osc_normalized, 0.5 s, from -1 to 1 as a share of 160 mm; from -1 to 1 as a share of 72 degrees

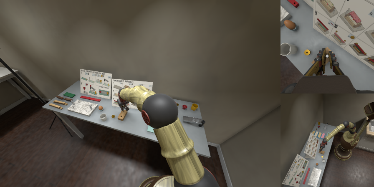R 593 489 97, 26 24 -93, 66 -75 -1, 11. Camera 60 215 806, 73 14 -67, 20 -98 0

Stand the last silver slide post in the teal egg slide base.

[-0.007, 0.001, 0.321, 0.000, 0.000, 0.000, 1.00]
